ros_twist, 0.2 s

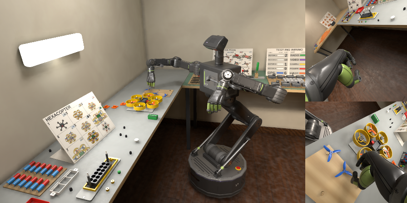R 364 -470 911, -15 -27 -95, 46 83 -31, 8, tips 17 30 107, 18 63 108, 6 43 75, -10 40 66, -21 39 60. L 399 397 1008, 0 0 -100, -94 -35 0, 7, tips 17 -31 106, 18 -63 108, 6 -43 74, -10 -41 66, -21 -39 60. Base. Camera 1157 1283 1590, -37 -84 -39, -90 43 -8

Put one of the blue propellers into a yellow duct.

right_twist: {linear: {x: -0.037, y: -0.057, z: -0.183}, angular: {x: -0.16, y: 0.08, z: -0.11}}
right_gripper: {position: 0.008}
right_thumb: {thumb_x: 0.000, thumb_y: 0.000, thumb_z: 0.000}
right_index: {index_x: 0.000, index_y: 0.000, index_z: 0.000}
right_middle: {middle_x: 0.000, middle_y: 0.000, middle_z: 0.000}
right_ring: {ring_x: 0.000, ring_y: 0.000, ring_z: 0.000}
right_little: {little_x: 0.000, little_y: 0.000, little_z: 0.000}
left_twist: {linear: {x: -0.002, y: -0.001, z: 0.001}, angular: {x: 0.00, y: 0.00, z: 0.00}}
left_gripper: {position: 0.008}
left_thumb: {thumb_x: 0.000, thumb_y: 0.000, thumb_z: 0.000}
left_index: {index_x: 0.000, index_y: 0.000, index_z: 0.000}
left_middle: {middle_x: 0.000, middle_y: 0.000, middle_z: 0.000}
left_ring: {ring_x: 0.000, ring_y: 0.000, ring_z: 0.000}
left_little: {little_x: 0.000, little_y: 0.000, little_z: 0.000}
cmd_vel: {linear: {x: 0.000, y: 0.000}, angular: {z: 0.00}}
